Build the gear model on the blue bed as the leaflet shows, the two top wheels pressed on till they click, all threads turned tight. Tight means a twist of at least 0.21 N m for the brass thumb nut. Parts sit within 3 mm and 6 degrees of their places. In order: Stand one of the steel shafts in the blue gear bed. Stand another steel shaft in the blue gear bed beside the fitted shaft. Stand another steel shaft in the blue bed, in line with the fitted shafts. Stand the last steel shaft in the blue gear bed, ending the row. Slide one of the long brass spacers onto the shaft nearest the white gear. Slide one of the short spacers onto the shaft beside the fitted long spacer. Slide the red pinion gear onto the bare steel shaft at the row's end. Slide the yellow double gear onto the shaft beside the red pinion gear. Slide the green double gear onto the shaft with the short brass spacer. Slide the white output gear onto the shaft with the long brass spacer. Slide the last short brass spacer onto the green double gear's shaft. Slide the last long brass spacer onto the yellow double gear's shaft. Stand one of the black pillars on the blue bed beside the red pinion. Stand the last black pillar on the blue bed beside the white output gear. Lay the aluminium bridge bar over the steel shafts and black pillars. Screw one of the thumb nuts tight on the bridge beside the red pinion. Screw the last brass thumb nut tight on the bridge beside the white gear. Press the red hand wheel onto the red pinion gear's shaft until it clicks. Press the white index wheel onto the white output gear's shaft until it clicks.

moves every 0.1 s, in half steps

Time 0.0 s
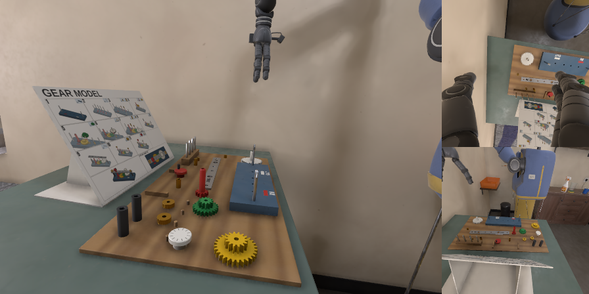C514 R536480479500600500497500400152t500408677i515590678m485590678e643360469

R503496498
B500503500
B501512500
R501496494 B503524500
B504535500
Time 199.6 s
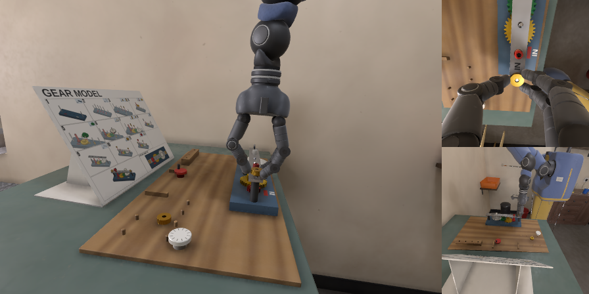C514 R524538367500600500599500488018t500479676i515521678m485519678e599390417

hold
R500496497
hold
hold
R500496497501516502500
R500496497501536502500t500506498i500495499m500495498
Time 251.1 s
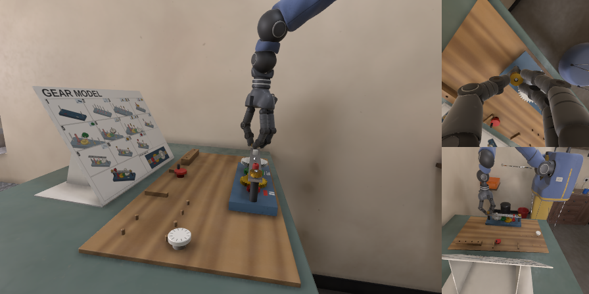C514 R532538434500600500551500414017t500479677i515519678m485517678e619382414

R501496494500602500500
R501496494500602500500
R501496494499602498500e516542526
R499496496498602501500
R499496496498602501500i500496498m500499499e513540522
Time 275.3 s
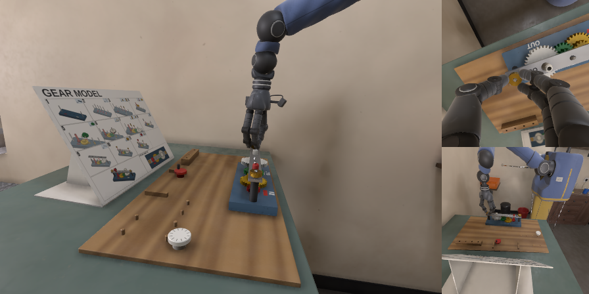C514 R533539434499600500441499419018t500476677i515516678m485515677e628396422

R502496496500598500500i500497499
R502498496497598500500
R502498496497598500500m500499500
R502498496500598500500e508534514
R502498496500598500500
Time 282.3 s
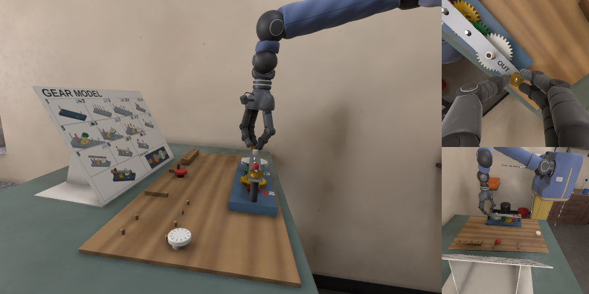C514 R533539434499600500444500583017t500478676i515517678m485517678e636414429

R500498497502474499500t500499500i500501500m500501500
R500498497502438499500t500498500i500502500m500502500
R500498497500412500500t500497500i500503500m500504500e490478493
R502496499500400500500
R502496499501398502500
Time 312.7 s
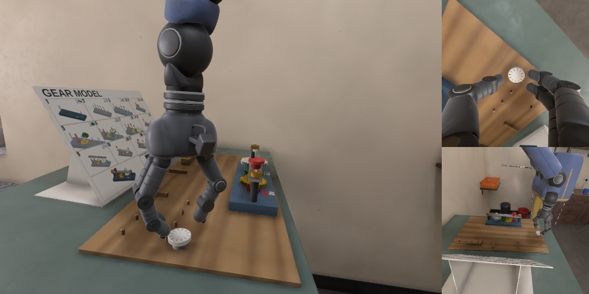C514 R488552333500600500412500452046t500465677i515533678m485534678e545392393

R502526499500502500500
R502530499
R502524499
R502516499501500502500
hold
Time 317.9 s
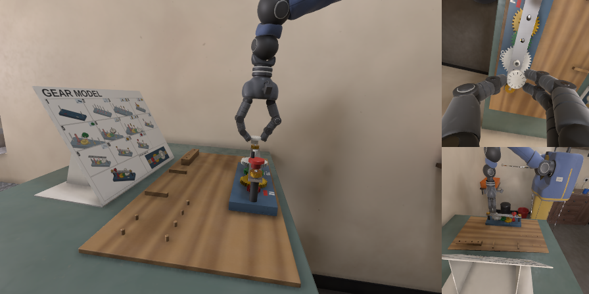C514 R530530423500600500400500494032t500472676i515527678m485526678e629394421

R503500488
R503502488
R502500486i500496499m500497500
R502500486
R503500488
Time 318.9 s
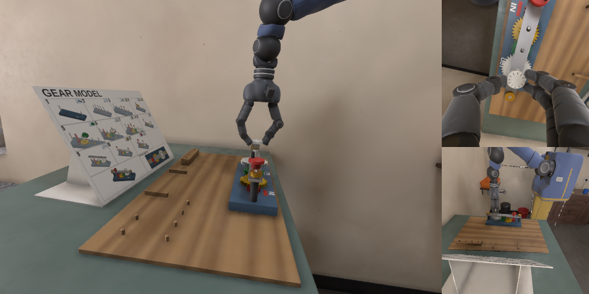C514 R531532418500600500400500494032t500472676i515527678m485526679e629395422

R501506492
R502506496
R503508498
R503508498
R500508497
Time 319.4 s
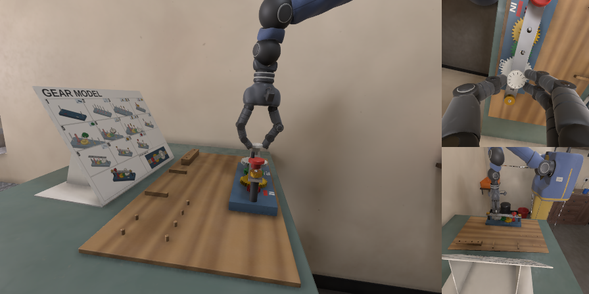C514 R531535417500600500400500494032t500472676i515527678m485526679e628397423

R500508497
R502506499
R502496499
hold
hold
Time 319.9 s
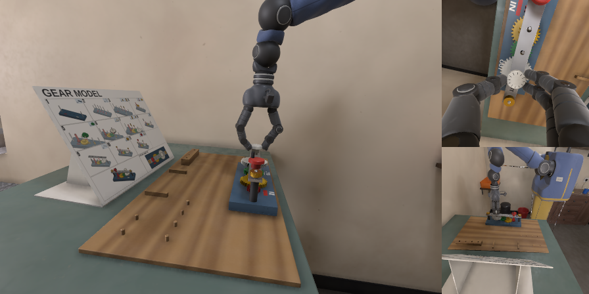C514 R531536417500600500400500494032t500472676i515527678m485526679e628398423

hold
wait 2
R503498498
Rt500512497i500489497m500490497
R503500498t500525490i500479492m500480492
R500504497t500537481i500469487m500470487
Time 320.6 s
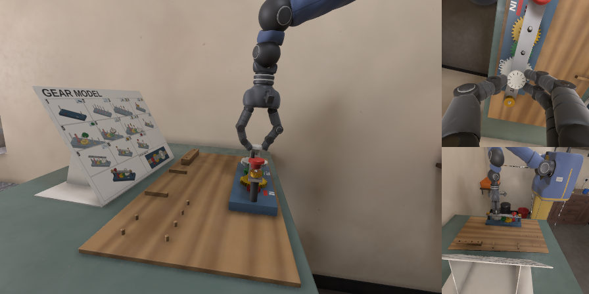C514 R531536417500600500400500494029t500474676i515526678m485525678e628398423

R500508497t500537481m500470487
R502510499t500537481i500469487
R503514498t500536482m500470488
R503520498
R502524499t500536482i500470488
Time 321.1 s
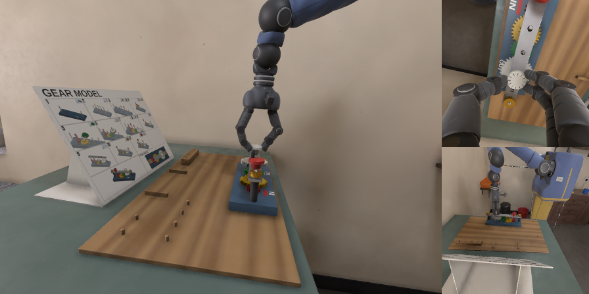C514 R531537417499600500400499494028t500475675i515526677m485524677e628399424

R500524497
R502528496
hold
R502528496
hold
R502522496
R502516496
R502510496
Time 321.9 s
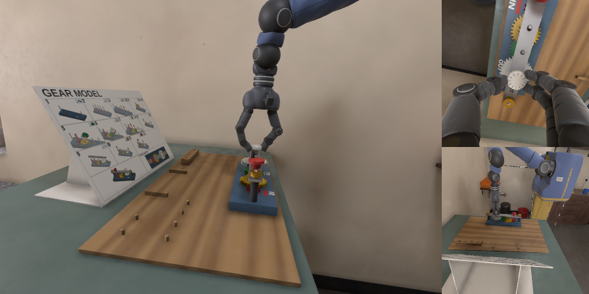C514 R531537417499600500400499494027t500475675i515526677m485524677e628399424

R504502495
R504494495
R504490495
R502488496
hold
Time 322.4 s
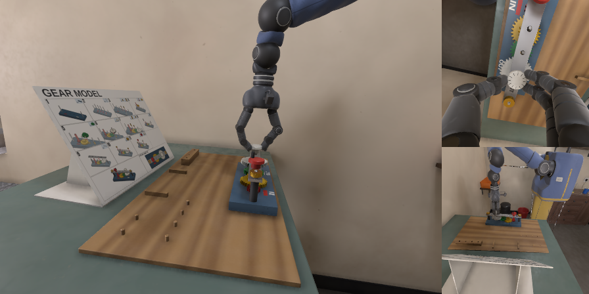C514 R531536417500600500400500494028t500475675i515526677m485524677e628398423

hold
R503494498
hold
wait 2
R502500496t500535483i500471489m500471488
R502504496t500532485i500473490m500473489
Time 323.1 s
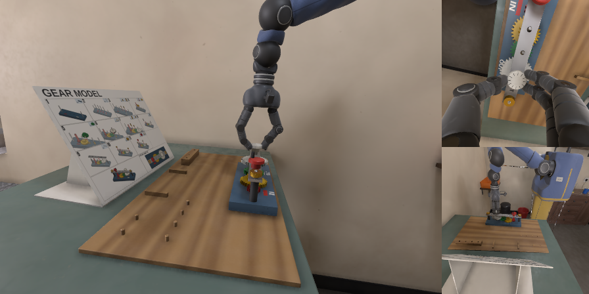C514 R531536417500600500400500494028t500475675i515526677m485525677e629398423

Rt500531486i500474491m500474490
Rt500523491i500481494m500481494
Rt500508497i500493498m500493498
Rt500499500i500501500m500501500
Rt500498500i500502500m500502500
Rt500498500i500503500m500503500
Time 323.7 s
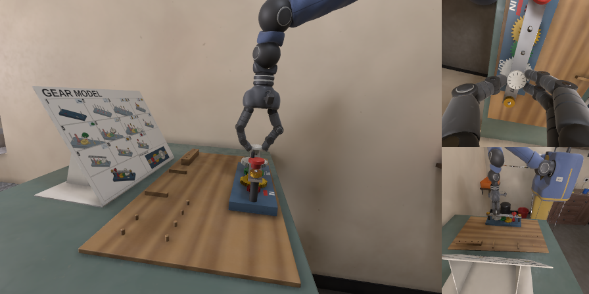C514 R531537417500600500400500494033t500472676i515528677m485527678e628398424

Rt500497500i500504500m500504500
Rt500494500i500506500m500507500
Rt500494501i500504501
Rt500496501m500504500
Rm500501500
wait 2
R502494499
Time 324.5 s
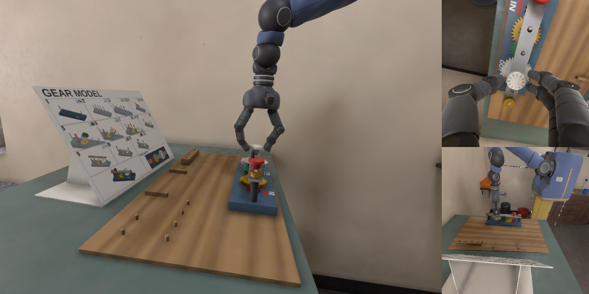C514 R531537417500600500400500494046t500465677i515534678m485534678e628398424

R502480499
R502462499
R503438493
R505418487t500496500i500504500m500504500e519456474
R511410477t500487500i500512500m500512500e522450469
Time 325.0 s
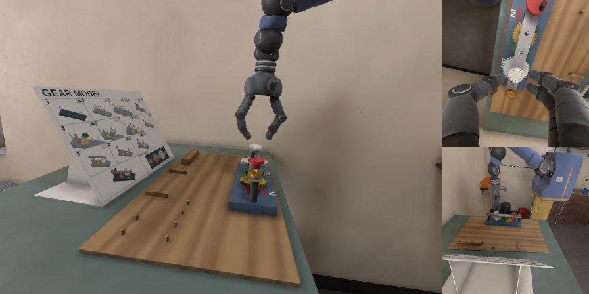C514 R531525416500600500400500494047t500465677i515534678m485534678e632391420

R517414468t500479500i500520500m500520500e526456471
R517430466t500476500i500524500m500523500
R514444468m500517500
R513462476t500491500
R508474484
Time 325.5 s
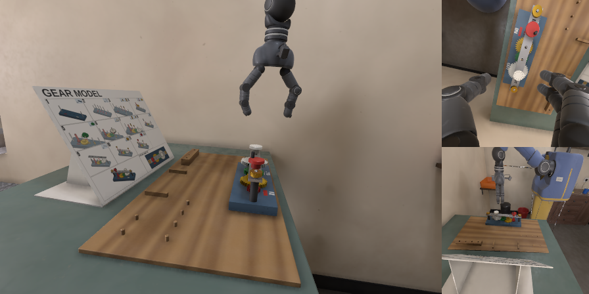C514 R535508408500600500400500494098t500439677i515559679m485559678e638382413

hold
R502494496500500500500
hold
hold
hold
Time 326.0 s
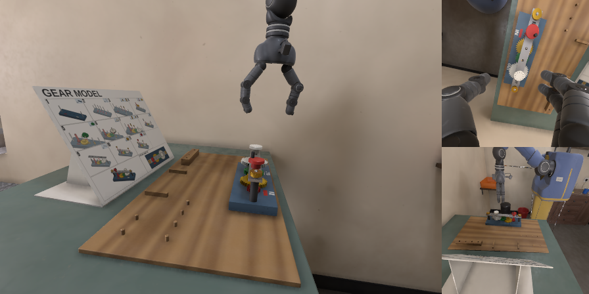C514 R535507408500600500400500494100t500438677i515560678m485560678e639381412

hold
hold
hold
hold
hold
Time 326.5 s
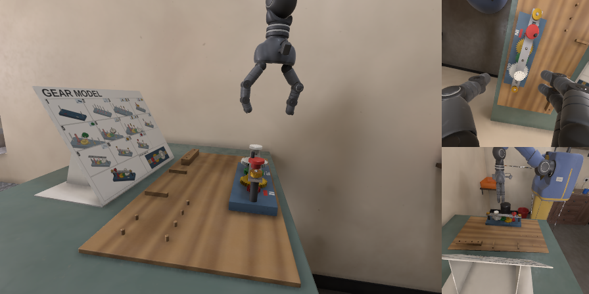C514 R535507408500600500400500494100t500438677i515560678m485560678e639381412

done
